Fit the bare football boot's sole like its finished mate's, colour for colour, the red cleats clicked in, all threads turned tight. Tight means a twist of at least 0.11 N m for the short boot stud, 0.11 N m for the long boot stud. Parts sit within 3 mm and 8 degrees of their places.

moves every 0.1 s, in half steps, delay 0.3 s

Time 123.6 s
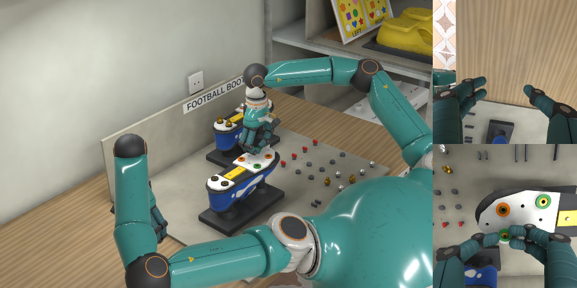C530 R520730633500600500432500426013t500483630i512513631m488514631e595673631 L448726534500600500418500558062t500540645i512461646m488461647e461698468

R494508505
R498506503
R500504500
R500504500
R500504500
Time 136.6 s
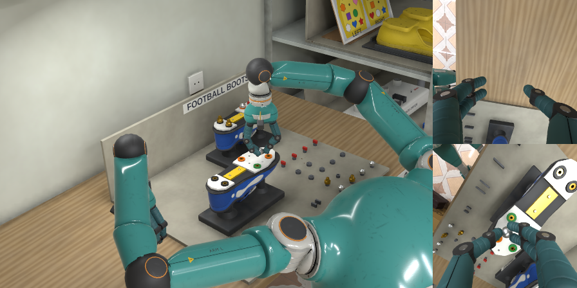C530 R521720616501600500400501500008t500488645i512512646m488515646e590684634 L448726534500600500418500558062t500540645i512461646m488461647e461698468

hold
hold
hold
hold
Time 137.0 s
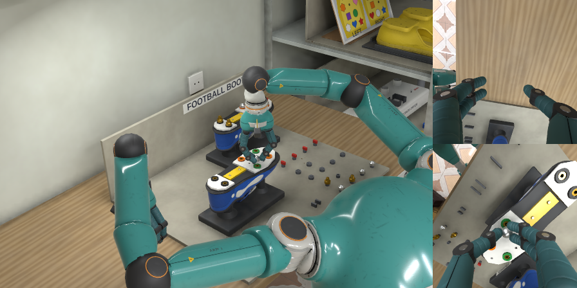C530 R519724615500600500400500497008t500488645i512512646m488515646e589686634 L448726534500600500418500558062t500540645i512461646m488461647e461698468

R502506491
R502510484
R501508488
R501506496
Ri500494498
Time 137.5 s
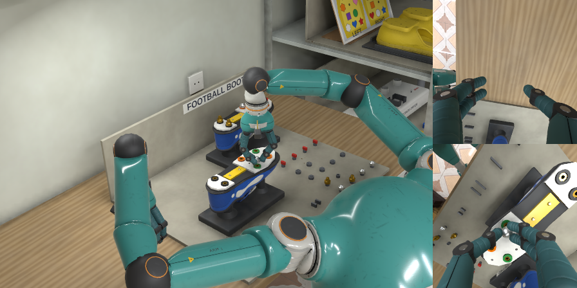C530 R520725614500600500400500497008t500488645i512512646m488515646e589686634 L448726534500600500418500558062t500540645i512461646m488461647e461698468

R500504500
R500504500
hold
hold
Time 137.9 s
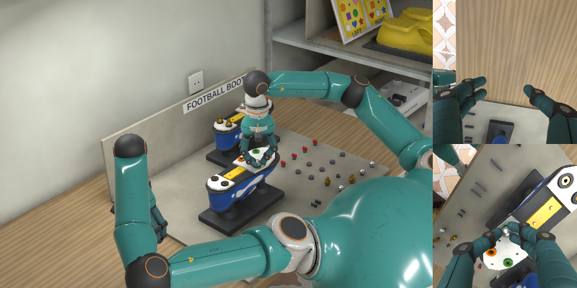C530 R520726613500600500400500497008t500488645i512512646m488515646e589687635 L448726534500600500418500558062t500540645i512461646m488461647e461698468

R498502499500544500500
R500502497500590500500t500508497i500495499
R500502497502608501500t500507497e506480495
R498502499502608501500m500492497
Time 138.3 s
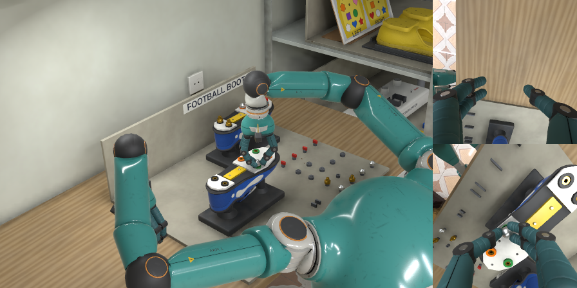C530 R520727613500600500400500501008t500488645i512512646m488515646e589687635 L448726534500600500418500558062t500540645i512461646m488461647e461698468

R497502498500608500500
R497502498499608502500i500496498
R497502498500608500500e506478492
R497502500500606500500
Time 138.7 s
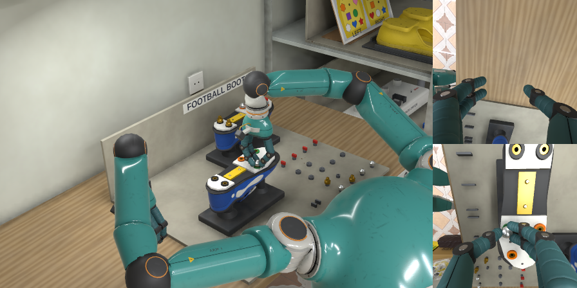C530 R519727612500600500430500572008t500488645i512512647m488515646e590683634 L448726534500600500418500558062t500540645i512461646m488461647e461698468

R497502500502608501500
R497502500502608501500
R497502500500608500500e504478488
R496502502500608500500
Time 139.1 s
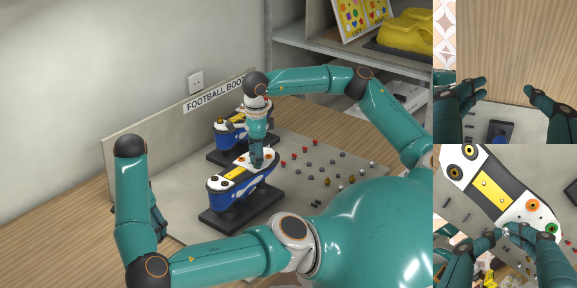C530 R519727612500600500514500599008t500488645i512512646m488515646e590679632 L448726534500600500418500558062t500540645i512461646m488461647e461698468

R498502503500606500500
R499502502500608500500
R500502503502608501500e507476488
R500502503502606501500
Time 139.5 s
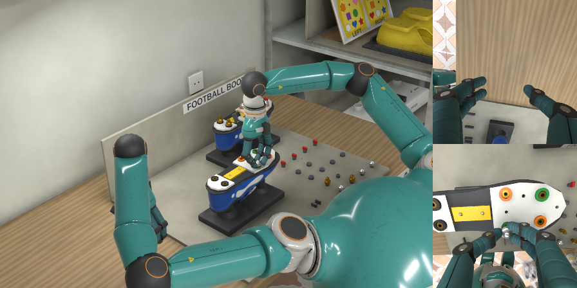C530 R518727612501600500581500559008t500488645i512512646m488515646e591674629 L448726534500600500418500558062t500540645i512461646m488461647e461698468

R500502503500608500500
R500502503500608500500
R500502503502608501500
R500502503502608501500e505488494
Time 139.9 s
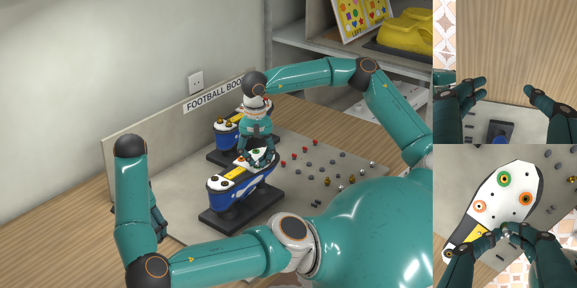C530 R518727613500600500600500492008t500488645i512512646m488514646e592671627 L448726534500600500418500558062t500540645i512461646m488461647e461698468

R502502501500608500500e502500501
R503502502500608500500
R503502502500606500500e504504505
R503502500500606500500
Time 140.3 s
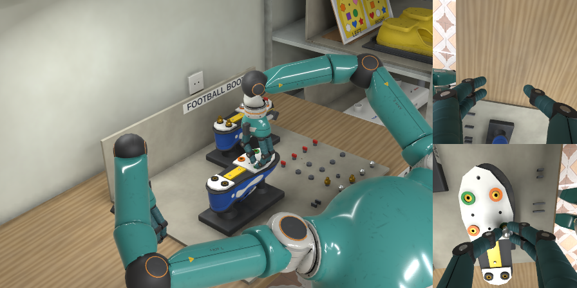C530 R518727613500600500563500422008t500488645i512512646m488514646e593667625 L448726534500600500418500558062t500540645i512461646m488461647e461698468

R503502500500608500500e502504504
R503502500500608500500
R503502500500608500500
R502502497500600500500
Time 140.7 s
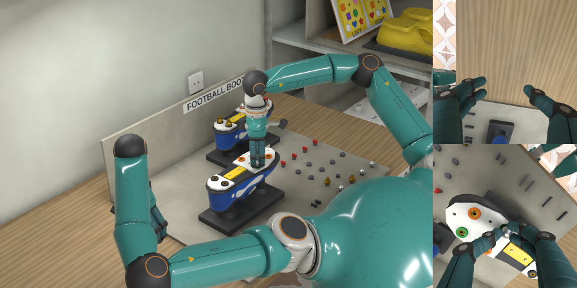C530 R519727613500600500477500403008t500488645i512512646m488514646e593667625 L448726534500600500418500558062t500540645i512461646m488461647e461698468

R501502498500562500500
R500502500501522498500
hold
R500502500500500500500
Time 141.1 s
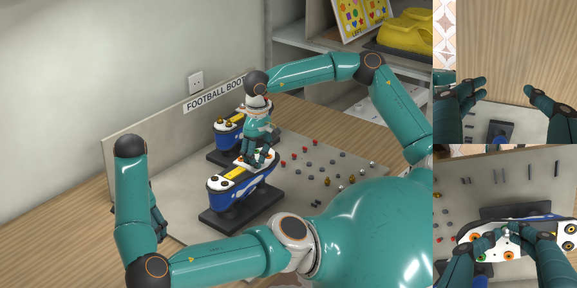C530 R520727613500600500422500437008t500488645i512512646m488514646e594664623 L448726534500600500418500558062t500540645i512461646m488461647e461698468

hold
Rt500505498i500497499m500494498
R500502500500498500500t500502500i500499500m500498500
R500502500500490500500t500499500i500501500m500501500
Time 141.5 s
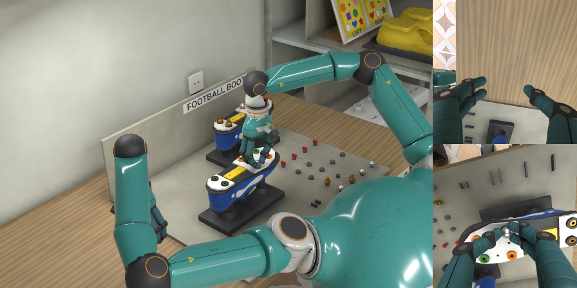C530 R520727613500600500421500439008t500488645i512512646m488514646e594664623 L448726534500600500418500558062t500540645i512461646m488461647e461698468

R499502502500454500500t500498500i500502500m500502500
R497502500500414500500t500497500i500504500m500503500
R496500502500398500500t500497500i500504500m500504500
R496500502500394500500m500503500
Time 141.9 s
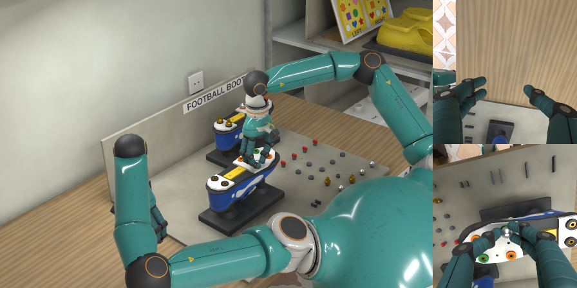C530 R519727613500600500430500428012t500486646i512513646m488516646e594665624 L448726534500600500418500558062t500540645i512461646m488461647e461698468

R499500502500394500500t500497500i500502500m500501500
R499498502500394500500i500502500m500499500
R498500499500394500500
R497500498500394500500e491518508
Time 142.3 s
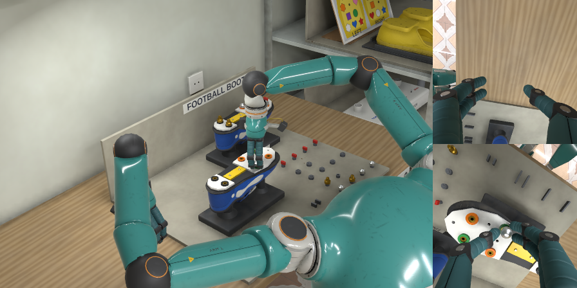C530 R519727613500600500491500400018t500483646i512516646m488519646e593669627 L448726534500600500418500558062t500540645i512461646m488461647e461698468

R498500499500394500500
R498500499501394498500
R498502499501396498500
R498500499500396500500
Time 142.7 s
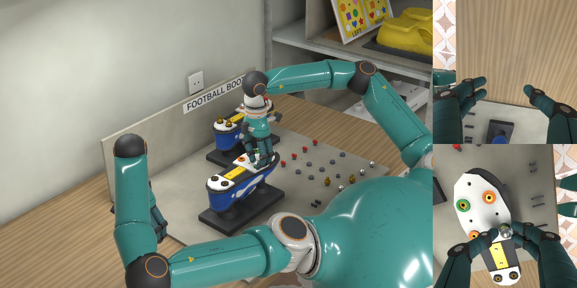C530 R518727613500600500572500431020t500481646i512518646m488518646e592675630 L448726534500600500418500558062t500540645i512461646m488461647e461698468

R501500498498394499500
R500500497498394499500e496514505
R500500497500394500500
R501500498500394500500
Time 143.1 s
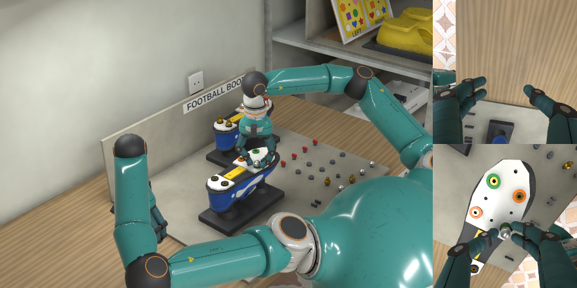C530 R518727613500600500600500503020t500481646i512518646m488518646e590680632 L448726534500600500418500558062t500540645i512461646m488461647e461698468

R501500498500394500500
R501500498500396500500
R503500500500396500500
R503502500498394499500e500506503
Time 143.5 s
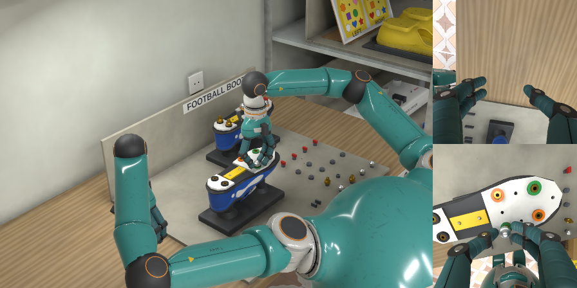C530 R518727612500600500575500566020t500481646i512518646m488518646e589682633 L448726534500600500418500558062t500540645i512461646m488461647e461698468

R503502500500394497500e504492498
R502500501500394500500
R500498500500394500500e502502501
R502500501500394500500e503496500
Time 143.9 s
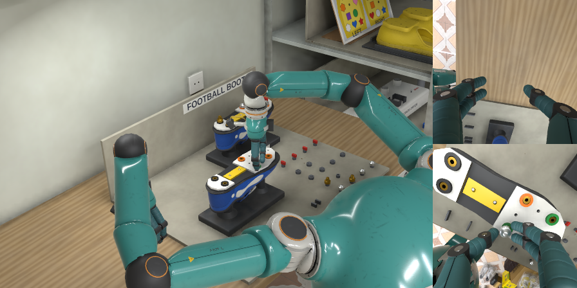C530 R519727612500600500505500600020t500481646i512518646m488518646e589686634 L448726534500600500418500558062t500540645i512461646m488461647e461698468

R502500501500394500500
R502500501498394499500e498510503
R502500501498394499500
R500502503500398500500
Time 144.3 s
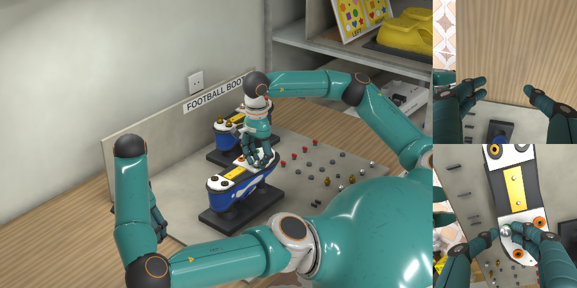C530 R519727612500600500426500567020t500481646i512518646m488518646e589685634 L448726534500600500418500558062t500540645i512461646m488461647e461698468

R502506501500428500500
R502510501500462500500
R500508500500484500500
R500504500
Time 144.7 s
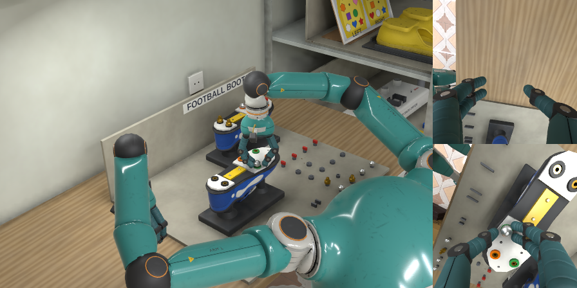C530 R519727613500600500400500504020t500481646i512518646m488518646e589689635 L448726534500600500418500558062t500540645i512461646m488461647e461698468

Rt500499500m500501500
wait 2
R500498500t500504500i500496500m500496500
R499494502
R499494502500502500500t500504500
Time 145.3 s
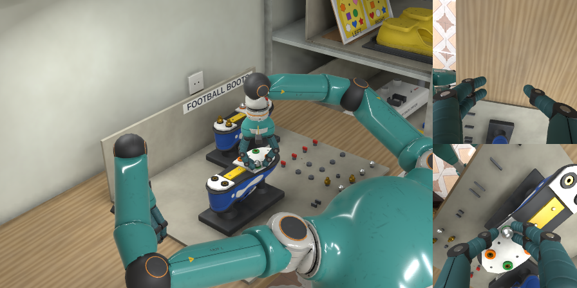C530 R520728613500600500400500497020t500481645i512518646m488519646e589689636 L448726534500600500418500558062t500540645i512461646m488461647e461698468

Rt500504500i500496500m500496500
R501500498500502500500t500504500i500496500m500496500
Rt500499500i500496500m500501500
R500500500500502500500t500502499i500500499m500499499
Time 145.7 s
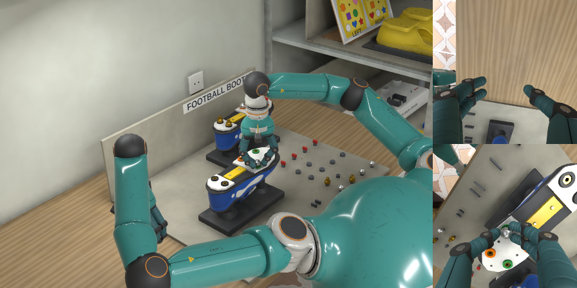C530 R519727613500600500400500497013t500485645i512514646m488515646e588689635 L448726534500600500418500558062t500540645i512461646m488461647e461698468

R500500500500510500500t500506498i500498499m500496499
R500500500500546500500m500495499
R498500499500586500500t500506498i500497499e506480495
R500500497502604501500i500495499m500494498
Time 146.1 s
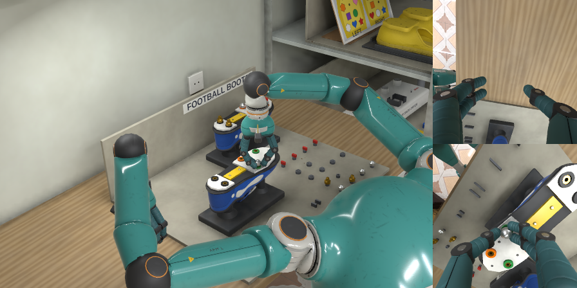C530 R520727613500600500400500498012t500485646i512512646m488515646e588689635 L448726534500600500418500558062t500540645i512461646m488461647e461698468

R500498497502606501500t500506497i500495498m500493497
R498500499500608500500t500507497i500495498
R497500498500608500500t500508497i500495498m500493497
R498500499500608500500
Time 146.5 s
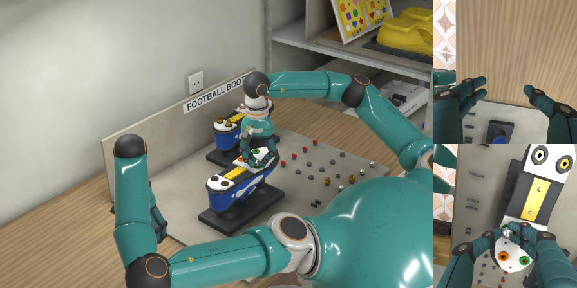C530 R519727612500600500413500550010t500487645i512513646m488515647e589686635 L448726534500600500418500558062t500540645i512461646m488461647e461698468

R498500499500608500500e506478492
R498500499500608500500t500507497i500494498
R500500500502606501500
R500500500502606501500
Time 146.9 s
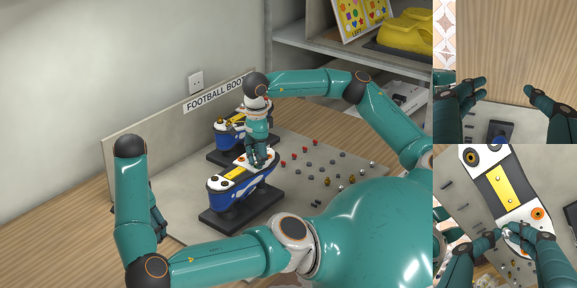C530 R519727612500600500476500597009t500487645i512513646m488514646e590683633 L448726534500600500418500558062t500540645i512461646m488461647e461698468

R498500499500608500500e506478489
R497500500499608502500
R497500500500608500500
R499498502500608500500
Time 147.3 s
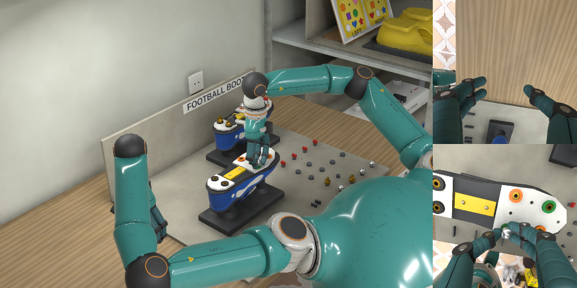C530 R518727612500600500561500579009t500488645i512513646m488514646e591677631 L448726534500600500418500558062t500540645i512461646m488461647e461698468

R499500502500606500500e505476486
R499500502502608501500
R500500503502608501500
R503500502500608500500
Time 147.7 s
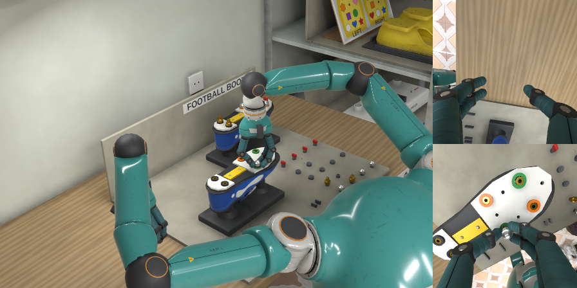C530 R518727613500600500598500520009t500488645i512513646m488514646e591674629 L448726534500600500418500558062t500540645i512461646m488461647e461698468

R503500502500608500500
R502500501500608500500e506486492
R502498501500606500500e502494497
R503500502500608500500e503500502
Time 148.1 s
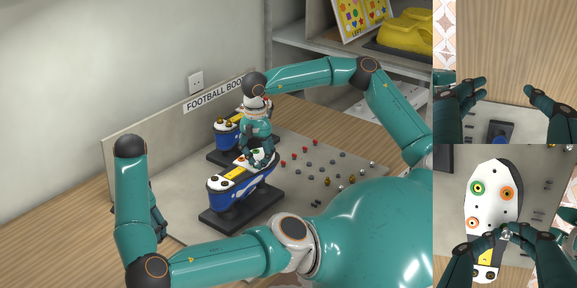C530 R518727613500600500576500435009t500487645i512512646m488514646e593668626 L448726534500600500418500558062t500540645i512461646m488461647e461698468

R503500502500608500500e503498500
R503500500502608501500e502500501
R501500498502608501500
R502500497500608500500
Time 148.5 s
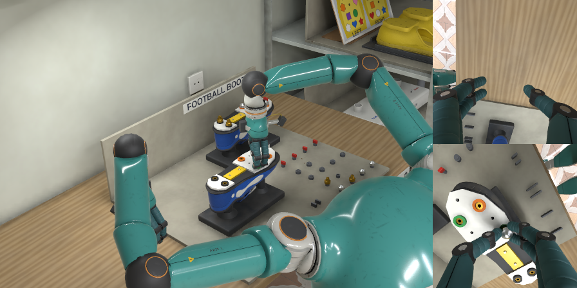C530 R519727614500600500505500400009t500487645i512512646m488514646e593667625 L448726534500600500418500558062t500540645i512461646m488461647e461698468

R502500497500600500500
R501500498500562500500
R500500500500522500500
hold
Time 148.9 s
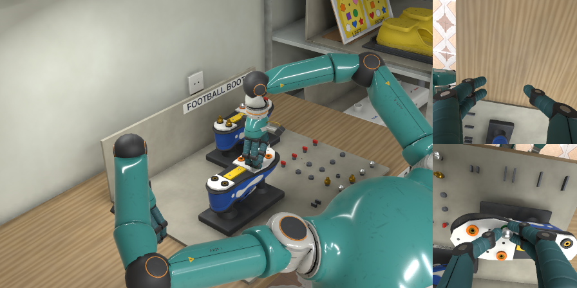C530 R519727613500600500432500427009t500487645i512512646m488514646e594664623 L448726534500600500418500558062t500540645i512461646m488461647e461698468

hold
Rt500505498i500496498m500494498
R500500500500492500500t500502499i500499499m500498499
R500500500500454500500t500499500i500501500m500501500
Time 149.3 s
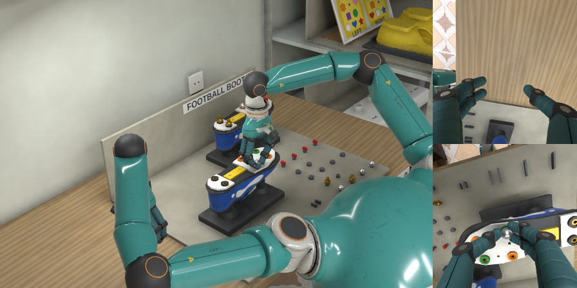C530 R519727613500600500420500440009t500487645i512512646m488514646e594664623 L448726534500600500418500558062t500540645i512461646m488461647e461698468

R497500500500416500500t500498500i500502500m500502500
R496500502498398499500t500497500i500503500m500503500
R498500503498394499500t500497500i500504500m500503500
R499502502500394500500t500497500e497518513
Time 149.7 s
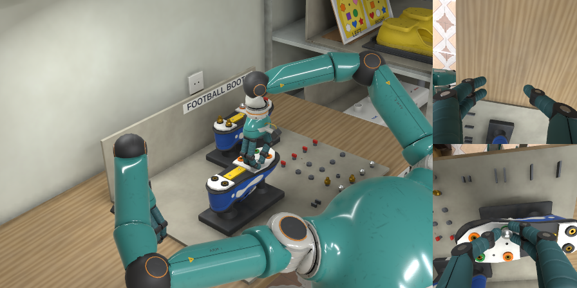C530 R519727613500600500436500423011t500486645i512513646m488515646e594665624 L448726534500600500418500558062t500540645i512461646m488461647e461698468

R498500499500394500500i500503500m500501500
R498500499500394500500t500498500
R497500500500394500500
R498500499500394500500
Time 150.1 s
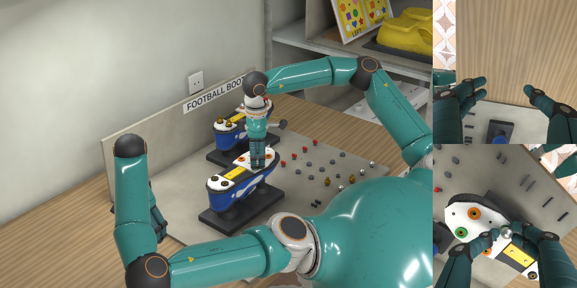C530 R519727613500600500519500402019t500482645i512517646m488518646e592671628 L448726534500600500418500558062t500540645i512461646m488461647e461698468

R498500499500394500500
R498500499500394500500
R498500499500394500500
R500502497500394500500e494514505
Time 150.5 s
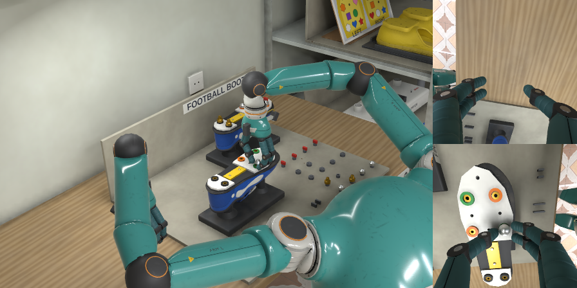C530 R518727613500600500578500437020t500481645i512518646m488518646e592675630 L448726534500600500418500558062t500540645i512461646m488461647e461698468

R501502498501394498500
R501500498501394498500
R501500498498394499500
R501500498498392499500
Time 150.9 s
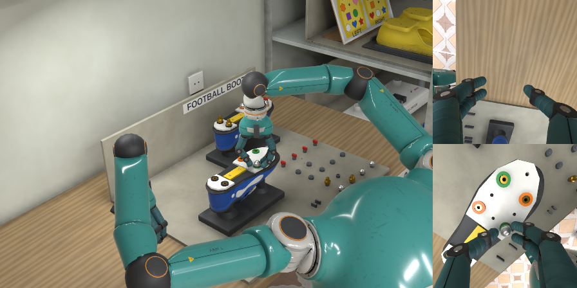C530 R518727613500600500598500521020t500481645i512518646m488518646e590680632 L448726534500600500418500558062t500540645i512461646m488461647e461698468

R501500498500394500500
R501500498500394500500
R503500500500394500500e499510504
R503500500498394499500e503496500
